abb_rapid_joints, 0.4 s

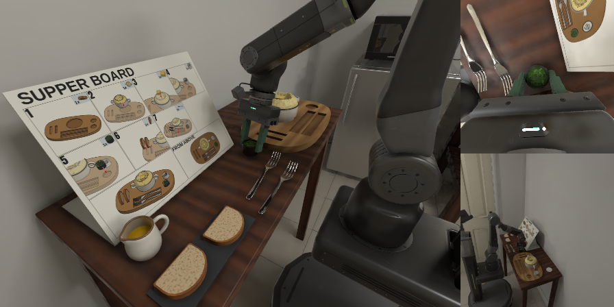R joints -8 15 107 17 55 98, 410 41 32, 5 25 -97, 98 -17 0, 47. Torso joints 308. Base. Camera 122 530 365, 50 -67 -54, -81 -59 -2
MoveAbsJ [-7.9,15.1,106.7,17.5,54.7,98.1], vmax, fine, tool0;
g_MoveTo 47.1;
Set_torso [308.3];
Set_base [0.0,0.0,0.0];

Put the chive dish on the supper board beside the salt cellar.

MoveAbsJ [-2.4,10.2,104.6,16.0,60.7,103.6], vmax, fine, tool0;
g_MoveTo 33.0;
